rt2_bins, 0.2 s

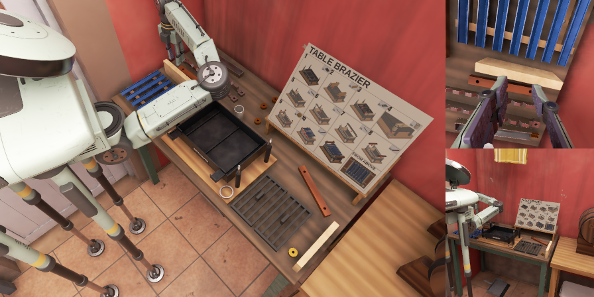R 571 354 149, 0 0 -100, -47 88 0, 35. Base. Camera 281 -621 1022, 25 48 -84, 89 -46 0

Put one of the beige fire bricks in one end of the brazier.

0 128 128 127 128 128 158 179 128 128 128
